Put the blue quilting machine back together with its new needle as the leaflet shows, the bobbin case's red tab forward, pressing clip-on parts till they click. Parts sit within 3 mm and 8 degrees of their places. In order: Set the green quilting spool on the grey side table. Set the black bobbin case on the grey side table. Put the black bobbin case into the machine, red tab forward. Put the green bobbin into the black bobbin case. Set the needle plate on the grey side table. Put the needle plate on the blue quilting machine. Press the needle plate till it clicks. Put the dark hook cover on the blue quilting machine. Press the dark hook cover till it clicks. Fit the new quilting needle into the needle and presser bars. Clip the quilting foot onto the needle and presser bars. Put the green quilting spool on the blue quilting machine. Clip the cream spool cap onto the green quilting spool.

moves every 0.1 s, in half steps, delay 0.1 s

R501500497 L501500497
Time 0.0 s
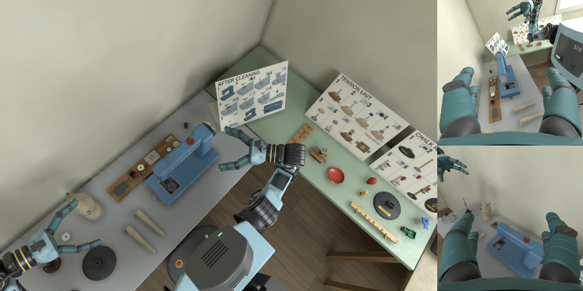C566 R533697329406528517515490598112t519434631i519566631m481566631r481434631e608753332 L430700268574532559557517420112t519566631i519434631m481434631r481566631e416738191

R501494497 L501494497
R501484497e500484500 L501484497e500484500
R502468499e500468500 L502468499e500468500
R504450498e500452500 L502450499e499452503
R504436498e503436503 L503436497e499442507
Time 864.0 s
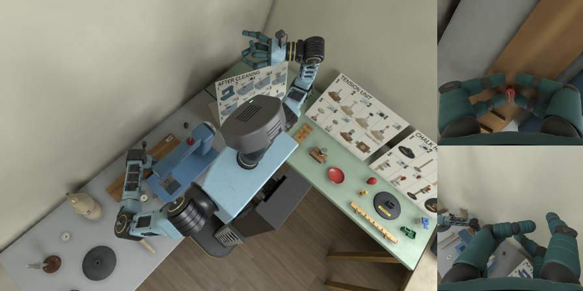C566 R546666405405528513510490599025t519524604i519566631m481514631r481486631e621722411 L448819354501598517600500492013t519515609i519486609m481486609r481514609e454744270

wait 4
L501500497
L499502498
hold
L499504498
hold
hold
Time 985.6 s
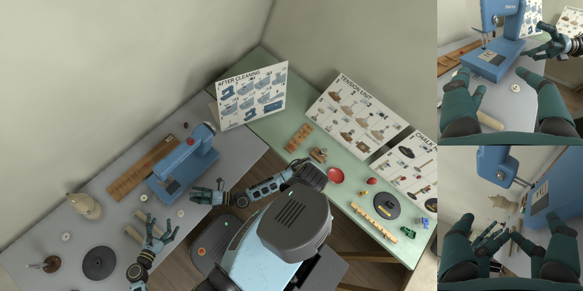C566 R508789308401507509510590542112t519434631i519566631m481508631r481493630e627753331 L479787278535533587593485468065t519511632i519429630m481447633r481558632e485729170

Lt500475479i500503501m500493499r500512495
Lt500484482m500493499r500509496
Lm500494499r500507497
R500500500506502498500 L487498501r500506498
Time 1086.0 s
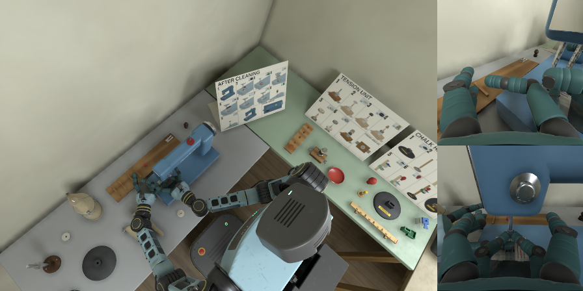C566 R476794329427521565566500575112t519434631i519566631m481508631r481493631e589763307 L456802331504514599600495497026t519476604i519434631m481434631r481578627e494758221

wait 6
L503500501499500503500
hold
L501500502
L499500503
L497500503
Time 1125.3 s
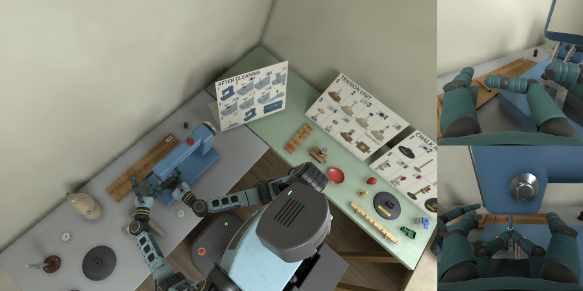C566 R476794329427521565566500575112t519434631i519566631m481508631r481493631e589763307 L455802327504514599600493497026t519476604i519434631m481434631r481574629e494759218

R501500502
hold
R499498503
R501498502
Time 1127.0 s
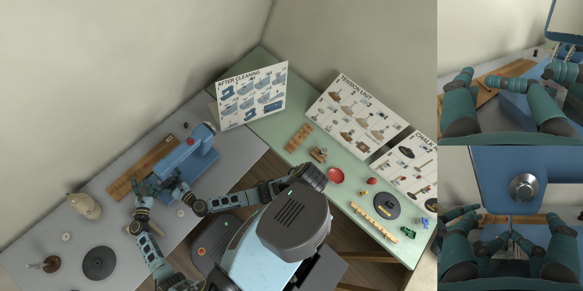C566 R476794329427521565566500575112t519434631i519566631m481508631r481493631e589763307 L455802327504514599600493497026t519476604i519434631m481434631r481574629e494759218

hold
hold
R503500501
hold
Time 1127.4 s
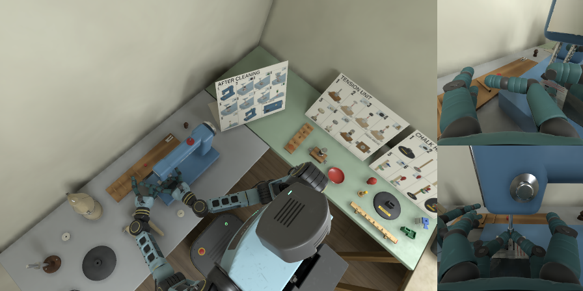C566 R477794328427521565566500575112t519434631i519566631m481508631r481493631e590763307 L455802327504514599600493497026t519476604i519434631m481434631r481574629e494759218

R499500503
R499498503
R499498503
hold
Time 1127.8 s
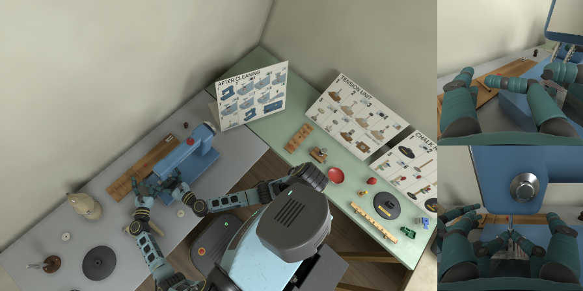C566 R476794329427521565566500575112t519434631i519566631m481508631r481493631e589763307 L455802327504514599600493497026t519476604i519434631m481434631r481574629e494759218

R501498502
hold
hold
hold
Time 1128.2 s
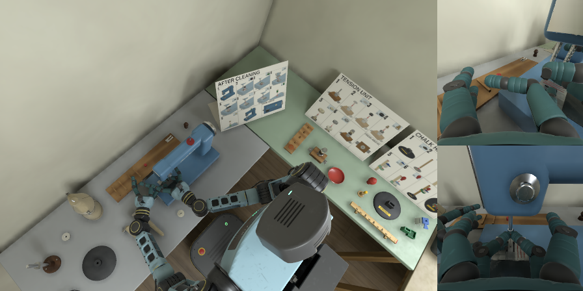C566 R476794329427521565566500575112t519434631i519566631m481508631r481493631e589763307 L455802327504514599600493497026t519476604i519434631m481434631r481574629e494759218

hold
hold
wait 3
L502500504
L500500506501500502500
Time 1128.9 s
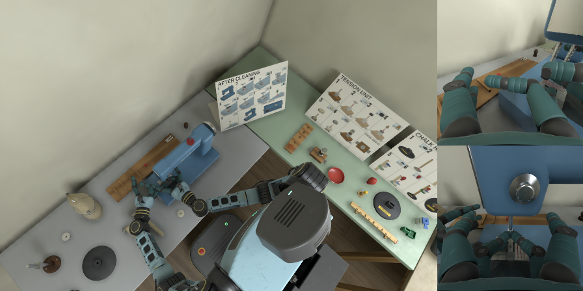C566 R476794329427521565566500575112t519434631i519566631m481508631r481493631e589763307 L455802327504514599600493497026t519476604i519434631m481434631r481574629e494759218

L501500508
L501500508499500503500
L505500507499500503500
L507498508
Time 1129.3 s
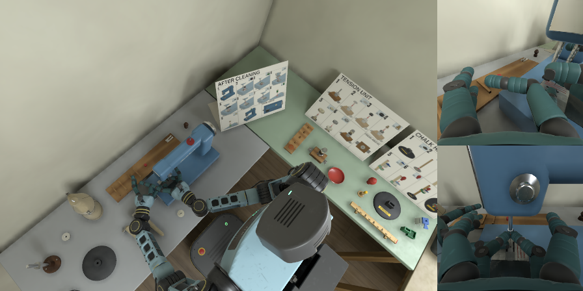C566 R476794329427521565566500575112t519434631i519566631m481508631r481493631e589763307 L455802328504514599600494497026t519476604i519434631m481434631r481574629e494758220

L510498509
L510498509
L510498509
L509498507
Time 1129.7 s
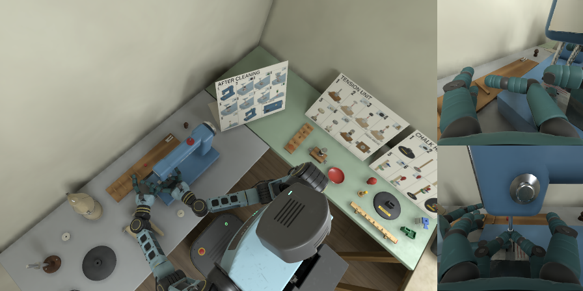C566 R476794329427521565566500575112t519434631i519566631m481508631r481493631e589763307 L456802330504514599600494497026t519476604i519434631m481434631r481574629e494759220

hold
hold
hold
hold
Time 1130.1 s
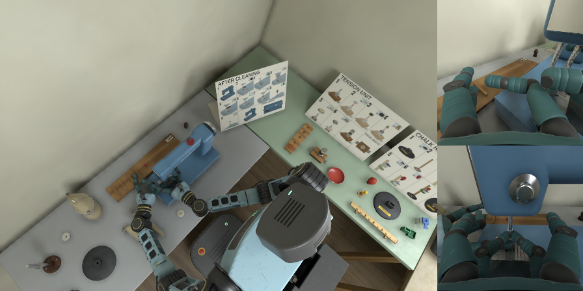C566 R476794329427521565566500575112t519434631i519566631m481508631r481493631e589763307 L457802330504514599600495497026t519476604i519434631m481434631r481574629e494759221

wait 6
L504500500
L505500502
hold
hold
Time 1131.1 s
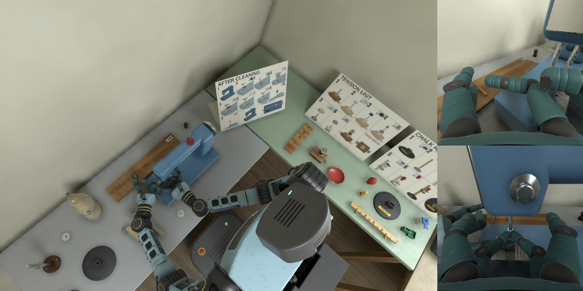C566 R476794329427521565566500575112t519434631i519566631m481508631r481493631e589763307 L457802331504514599600495497026t519476604i519434631m481434631r481574629e495759221

hold
L502498499
L501498497
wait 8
L502496499501500497500
L502494499500500494500e488496498
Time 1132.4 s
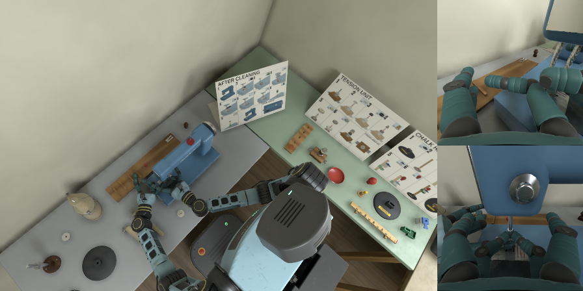C566 R476794329427521565566500575112t519434631i519566631m481508631r481493631e589763307 L457802330504514599600494497026t519476604i519434631m481434631r481574629e495759221

L500494500501500491500e488496496
L500492500500500489500
hold
Lr500501500
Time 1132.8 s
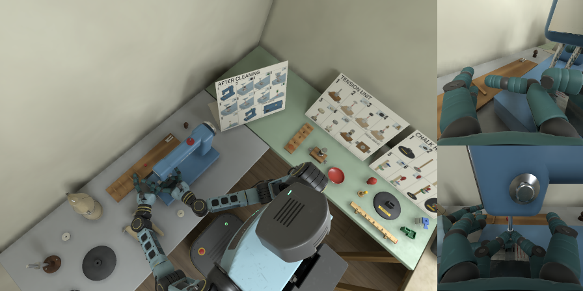C566 R476794329427521565566500575112t519434631i519566631m481508631r481493631e589763307 L457802330504514599600491497026t519476604i519434631m481434631r481572630e493758220

L504492500500500500500r500501500
L506496498500500504500r500501500
Lr500501500
hold
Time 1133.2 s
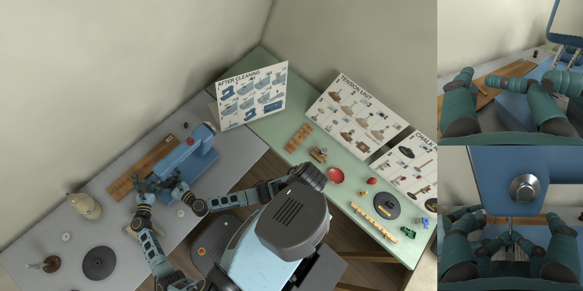C566 R476794329427521565566500575112t519434631i519566631m481508631r481493631e589763307 L457802331503514599600493497026t519476604i519434631m481434631r481569631e494759220

hold
hold
hold
hold
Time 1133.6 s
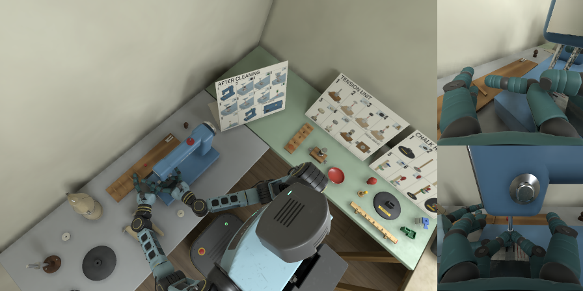C566 R476794329427521565566500575112t519434631i519566631m481508631r481493631e589763307 L457802330504514599600493497026t519476604i519434631m481434631r481570631e493759220

hold
hold
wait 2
L504498498
L506498498
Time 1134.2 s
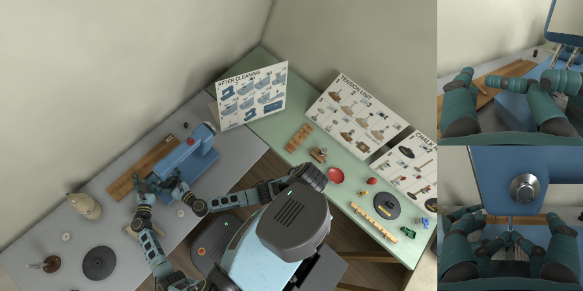C566 R476794329427521565566500575112t519434631i519566631m481508631r481493631e589763307 L457802330504515599600493497026t519476604i519434631m481434631r481570631e493759220

L507498495
hold
hold
hold
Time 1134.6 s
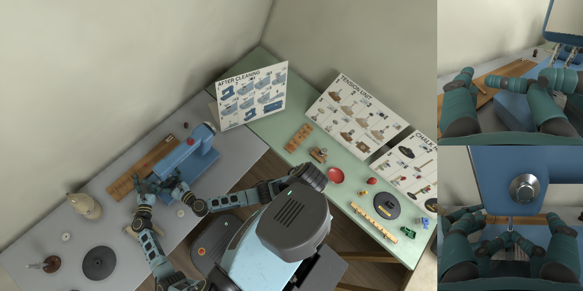C566 R476794329427521565566500575112t519434631i519566631m481508631r481493631e589763307 L457802330504515599600493498026t519476604i519434631m481434631r481569631e494759219

hold
hold
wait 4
L504498500501500502500
hold
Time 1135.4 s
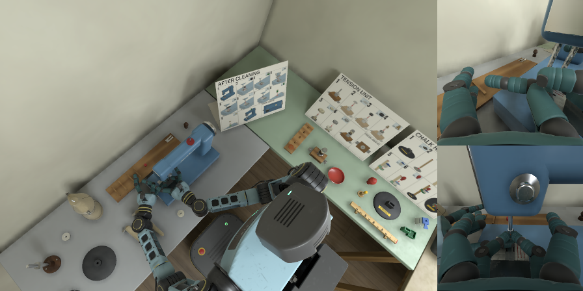C566 R476794329427521565566500575112t519434631i519566631m481508631r481493631e589763307 L457802330504515599600493497026t519476604i519434631m481434631r481569631e494759219

hold
L504498498
L506500498
hold
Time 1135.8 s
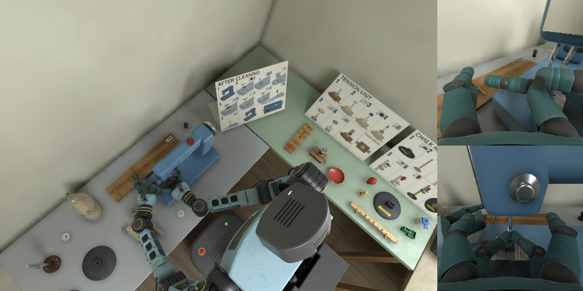C566 R476794329427521565566500575112t519434631i519566631m481508631r481493631e589763307 L458802330503514599600494497026t519476604i519434631m481434631r481569631e494759219

L506498498
L504498498
hold
hold
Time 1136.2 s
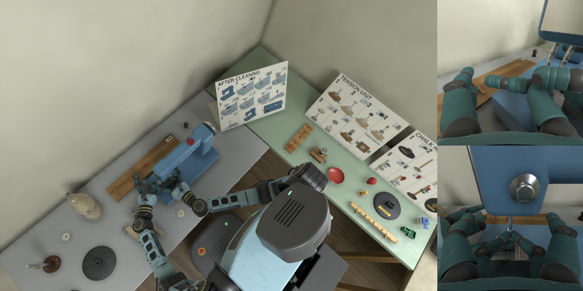C566 R476794329427521565566500575112t519434631i519566631m481508631r481493631e589763307 L458802330503514599600494497026t519476604i519434631m481434631r481569631e494759219

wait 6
L502498499501500502500
hold
L504500498
hold
hold
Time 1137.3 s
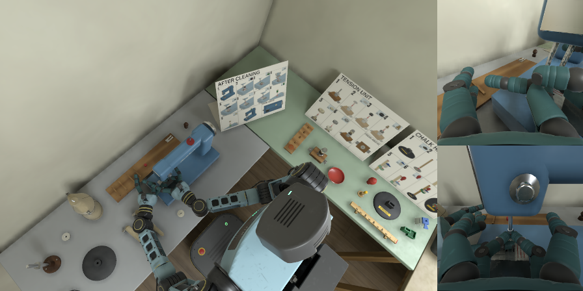C566 R476794329427521565566500575112t519434631i519566631m481508631r481493631e589763307 L458802330503514599600494497026t519476604i519434631m481434631r481569631e495759219

hold
hold
hold
hold
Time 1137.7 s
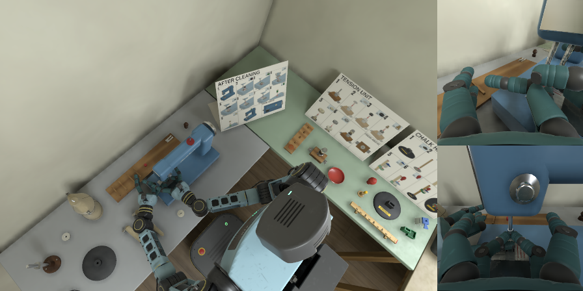C566 R476794329427521565566500575112t519434631i519566631m481508631r481493631e589763307 L458802330503514599600494498026t519476604i519434631m481434631r481569631e495759219

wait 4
L503496501499502498500
L501494502500502494500
L501492502499500492500
L500492500501500491500
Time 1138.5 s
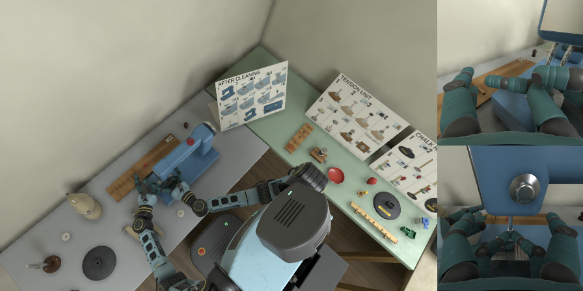C566 R476794329427521565566500575112t519434631i519566631m481508631r481493631e589763307 L458802330504514599600493497026t519476604i519434631m481434631r481569631e494759219

L502492499501500493500
R502498499 Lr500501500
L504494500500500500500r500501500
L504496500500500506500r500501500
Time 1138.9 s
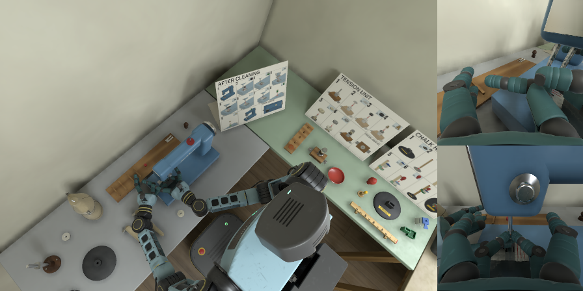C566 R476794329427521565566500575112t519434631i519566631m481508631r481493631e589763307 L458802330504514599600491497026t519476604i519434631m481434631r481566633e494759219

Lr500501500
L504500498
hold
hold
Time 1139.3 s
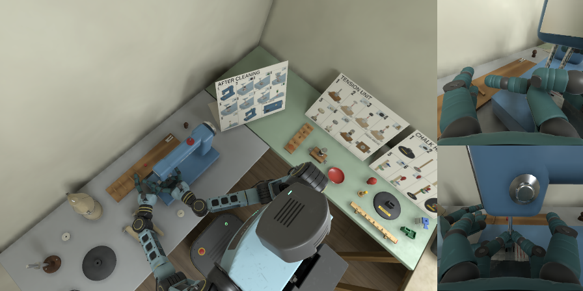C566 R476794329427521565566500575112t519434631i519566631m481508631r481493631e589763307 L458802330504514599600494497026t519476604i519434631m481434631r481566633e494759219

hold
hold
hold
hold
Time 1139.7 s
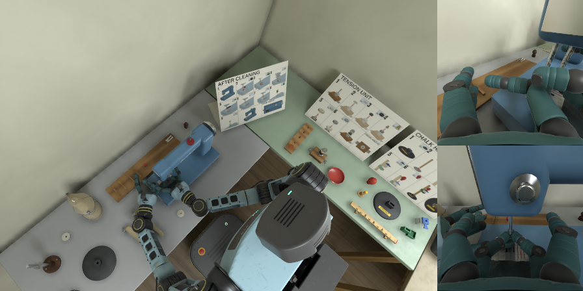C566 R476794329427521565566500575112t519434631i519566631m481508631r481493631e589763307 L458802330504514599600493497026t519476604i519434631m481434631r481566633e494759219

hold
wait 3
L504500498501500502500
hold
L500500496
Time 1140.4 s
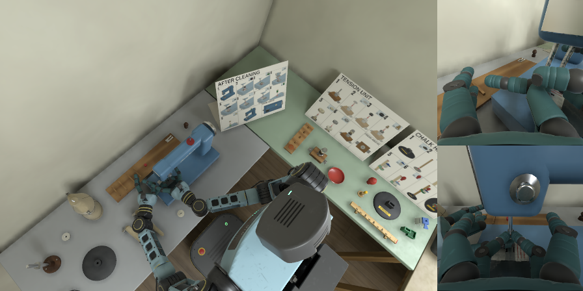C566 R476794329427521565566500575112t519434631i519566631m481508631r481493631e589763307 L458802330504514599600493497026t519476604i519434631m481434631r481566633e494759219

L495500493499500503500
L491498489
L488498486
L487498484500500500500r500501500
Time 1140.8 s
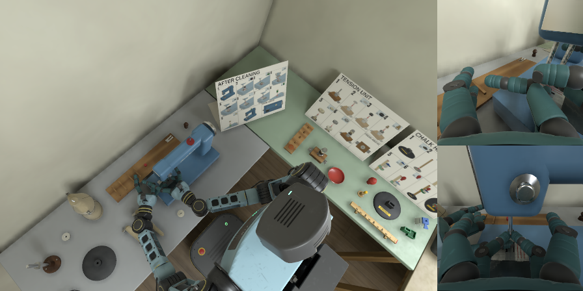C566 R476794329427521565566500575112t519434631i519566631m481508631r481493631e589763307 L457802329504514599600494497026t519476604i519434631m481434631r481567633e494759219

L490498487501500497500
L494498491
hold
hold
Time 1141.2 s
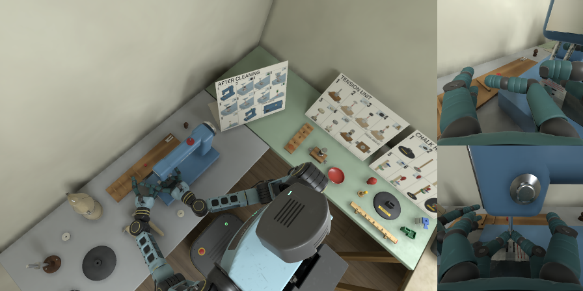C566 R476794329427521565566500575112t519434631i519566631m481508631r481493631e589763307 L455802327504514599600493497026t519476604i519434631m481434631r481567632e493759218

hold
L502498499
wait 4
R504500500
hold
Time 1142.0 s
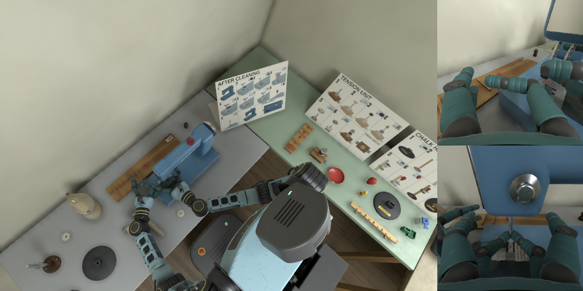C566 R476794329427521565566500575112t519434631i519566631m481508631r481493631e589763307 L455802327504514599600493497026t519476604i519434631m481434631r481568632e493759218

R504502498
hold
hold
hold
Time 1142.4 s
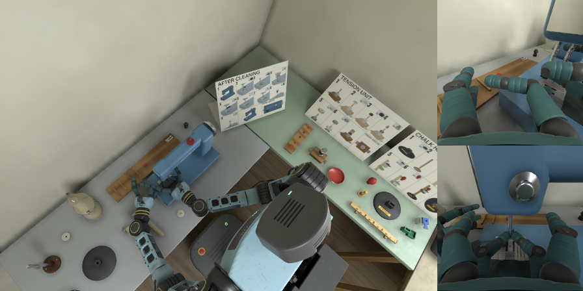C566 R476794329427521565566500575112t519434631i519566631m481508631r481493631e589763307 L455802327504514599600493497026t519476604i519434631m481434631r481568632e493759218

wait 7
R503496501
hold
hold
hold
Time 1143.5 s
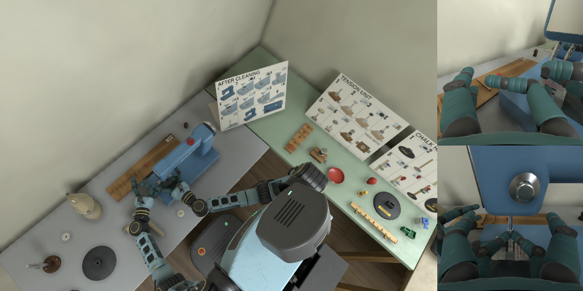C566 R476794329427521565566500575112t519434631i519566631m481508631r481493631e589763307 L455802327504514599600493497026t519476604i519434631m481434631r481568632e493759218

hold
hold
hold
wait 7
L502494499503500507500
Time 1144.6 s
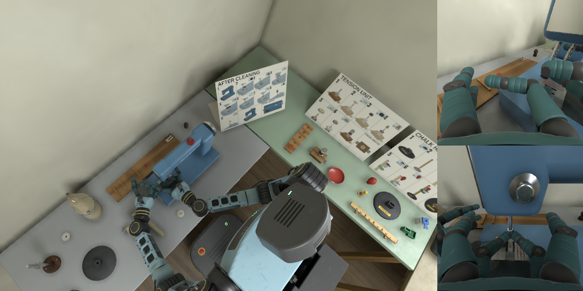C566 R476794329427521565566500575112t519434631i519566631m481508631r481493631e589763307 L455802327504514599600493497026t519476604i519434631m481434631r481568632e493759218

L500488500505500513500
L500486500509500518500
L501486502510500520500
L503490501
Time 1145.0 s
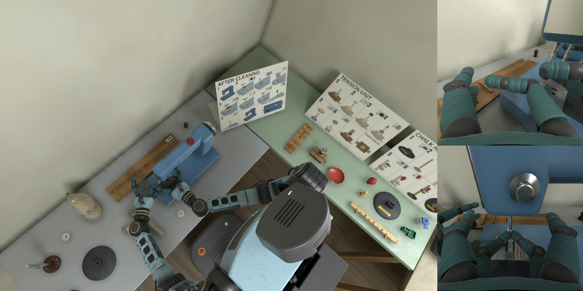C566 R476794329427521565566500575112t519434631i519566631m481508631r481493631e589763307 L455801327503512599600498497026t519476604i519434631m481434631r481568632e494759218

L503494501506500509500
hold
L502498499501500502500
hold
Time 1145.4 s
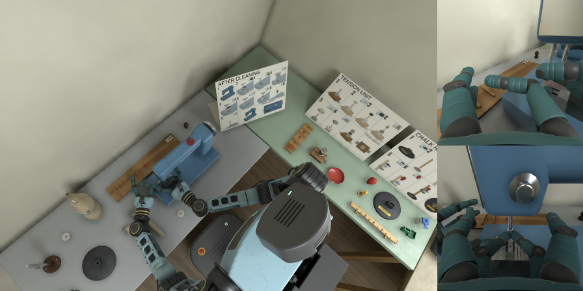C566 R476794329427521565566500575112t519434631i519566631m481508631r481493631e589763307 L455800327503508600600505497026t519476604i519434631m481434631r481568632e495759219

hold
hold
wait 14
L502498499r500507496
L501498497
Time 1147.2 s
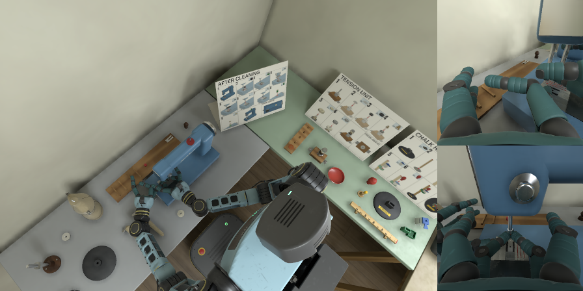C566 R476794329427521565566500575112t519434631i519566631m481508631r481493631e589763307 L455800327503508600600505497026t519476604i519434631m481434631r481568632e495759219

Lr500507496
Lr500507496
Lr500507496
Lr500507495
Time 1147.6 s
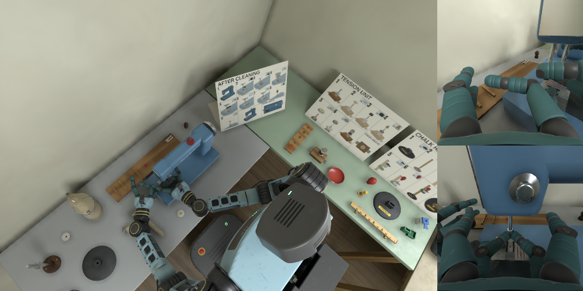C566 R476794329427521565566500575112t519434631i519566631m481508631r481493631e589763307 L454800327503508600600505497026t519476604i519434631m481434631r481575628e495759218

Lr500507495
Lr500506495
Lr500501499
hold
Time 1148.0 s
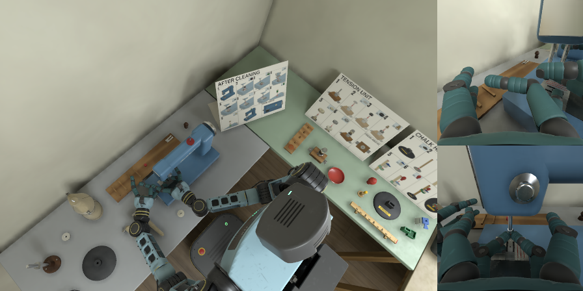C566 R476794329427521565566500575112t519434631i519566631m481508631r481493631e589763307 L454800326503508600600505497026t519476604i519434631m481434631r481584622e495759218

Lr500495503
Lr500495503
Lr500494503
Lr500495502
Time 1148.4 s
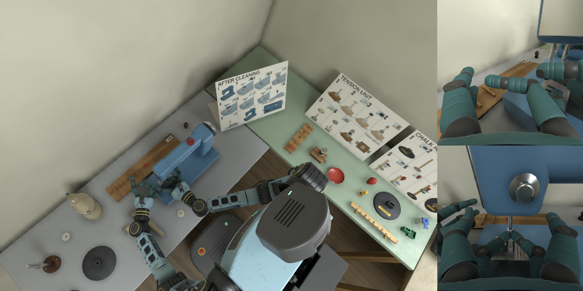C566 R476794329427521565566500575112t519434631i519566631m481508631r481493631e589763307 L454800326503508600600505497026t519476604i519434631m481434631r481579625e495759218

hold
hold
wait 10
L503500503
L503500507501500502500
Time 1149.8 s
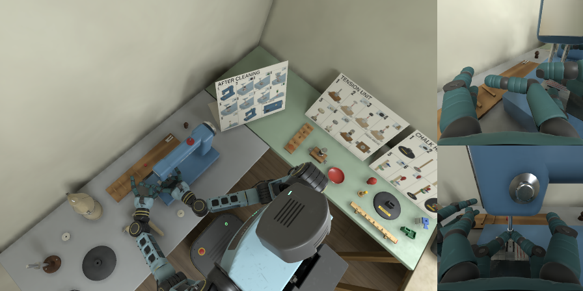C566 R476794329427521565566500575112t519434631i519566631m481508631r481493631e589763307 L454800327503508600600505497026t519476604i519434631m481434631r481575627e495759219

L505500511
L507500512
L510500513499500503500
L511500511
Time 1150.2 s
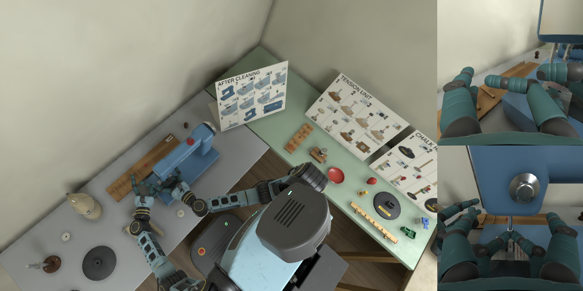C566 R476794329427521565566500575112t519434631i519566631m481508631r481493631e589763307 L455800328503508600600506497026t519476604i519434631m481434631r481575627e495759220

hold
L507498506
hold
R502498499 Lr500499501
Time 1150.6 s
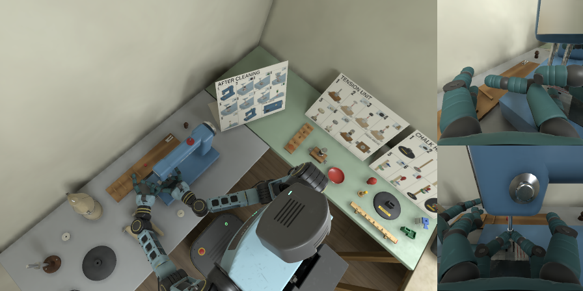C566 R476794329427521565566500575112t519434631i519566631m481508631r481493631e589763307 L456800329503509600600506497026t519476604i519434631m481434631r481575627e496760221

hold
hold
hold
Lr500501500
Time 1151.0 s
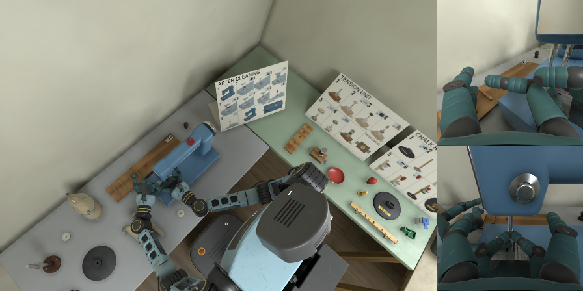C566 R476794329427521565566500575112t519434631i519566631m481508631r481493631e589763307 L456800330503509600600506497026t519476604i519434631m481434631r481574627e496760221

Lr500501499
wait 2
Rt500499499
Rt500506502 Lr500499501
hold
Rt500507502
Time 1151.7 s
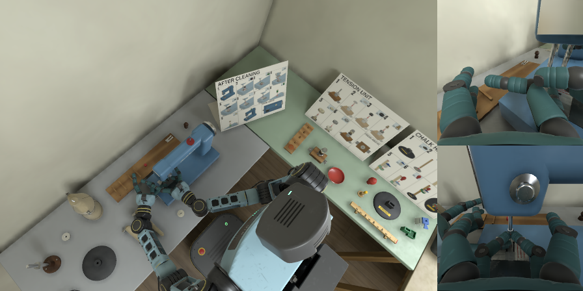C566 R476794329427521565566500575112t519435631i519566631m481508631r481493631e589763307 L456800330503509600600506497026t519476604i519434631m481434631r481575627e496760221

Rt500504501 Lr500501500
Rt500503501 Lr500501499
Rt500503501
hold
hold
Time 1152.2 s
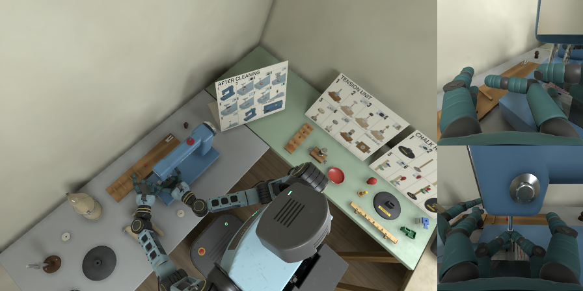C566 R476794329427521565566500575106t519444634i519566631m481508631r481493631e589763307 L456800330503509600600506497026t519476604i519434631m481434631r481575627e496760221

Lr500499501
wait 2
Lr500501500
hold
Rt500498499
Rt500503500
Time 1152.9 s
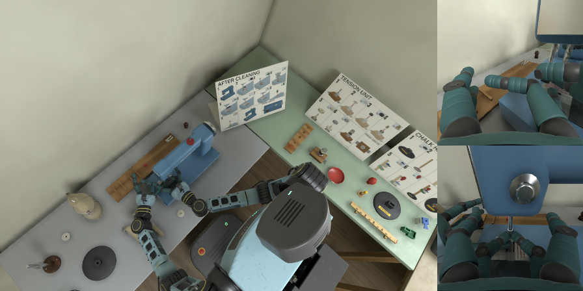C566 R476794329427521565566500575107t519443633i519566631m481508631r481493631e589763307 L456800330503509600600506497026t519476604i519434631m481434631r481575627e496760221

hold
Rt500505501
Rt500504501
Rt500504500
hold
